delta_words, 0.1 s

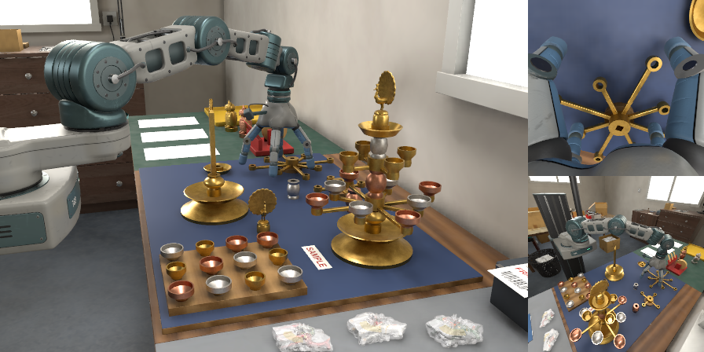R 32 407 1287, -3 100 -2, 11 3 99, 160, tips 0 -90 157, 90 0 158, 0 90 157, -90 0 158. Base. Camera 460, 0 33 94, 100 0 0

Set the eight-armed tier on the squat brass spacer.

R right 1 down 15 away 1 tipaway 0 close 1t500500500i500500501m500500501r501500499 B500500500
